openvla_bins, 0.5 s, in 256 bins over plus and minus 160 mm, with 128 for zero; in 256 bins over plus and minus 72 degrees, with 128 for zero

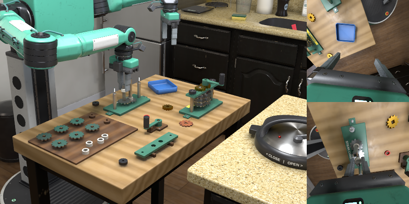R -113 -57 1675, -1 92 40, 80 24 -54, 21. L 70 -280 1898, -1 92 38, -31 -37 88, 110. Base. Camera 699, 1 -92 -40

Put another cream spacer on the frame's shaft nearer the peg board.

128 153 139 128 128 128 35 128 128 128 128 128 128 255 128 128 128
